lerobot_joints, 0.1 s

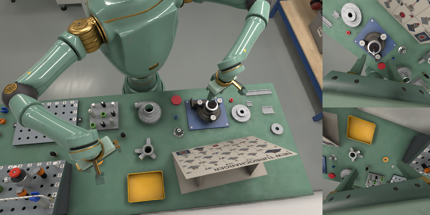R joints 107 69 -90 95 138 -123 70, 462 -421 285, 0 0 -100, 0 -100 0, 110. L joints 110 26 -107 97 130 -93 96, 476 104 218, -1 0 -100, 1 -100 0, 56. Torso joints 357. Base. Camera 683 -344 1014, -33 25 -91, 58 81 1
{"right_j1.pos": 106.8, "right_j2.pos": 69.0, "right_j3.pos": -90.1, "right_j4.pos": 95.2, "right_j5.pos": 137.9, "right_j6.pos": -123.4, "right_j7.pos": 69.7, "right_grip.pos": 100, "left_j1.pos": 110.4, "left_j2.pos": 26.2, "left_j3.pos": -107.4, "left_j4.pos": 96.9, "left_j5.pos": 130.0, "left_j6.pos": -93.2, "left_j7.pos": 96.0, "left_grip.pos": 51, "t1.pos": 357.5, "forward.pos": 0.0, "left.pos": 0.0, "turn_left.pos": 0.0}

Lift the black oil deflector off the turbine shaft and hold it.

{"right_j1.pos": 106.8, "right_j2.pos": 69.0, "right_j3.pos": -90.1, "right_j4.pos": 95.1, "right_j5.pos": 137.9, "right_j6.pos": -123.4, "right_j7.pos": 69.6, "right_grip.pos": 100, "left_j1.pos": 106.0, "left_j2.pos": 27.2, "left_j3.pos": -108.2, "left_j4.pos": 96.3, "left_j5.pos": 124.6, "left_j6.pos": -90.2, "left_j7.pos": 94.0, "left_grip.pos": 51, "t1.pos": 357.4, "forward.pos": 0.1, "left.pos": 0.0, "turn_left.pos": 0.0}
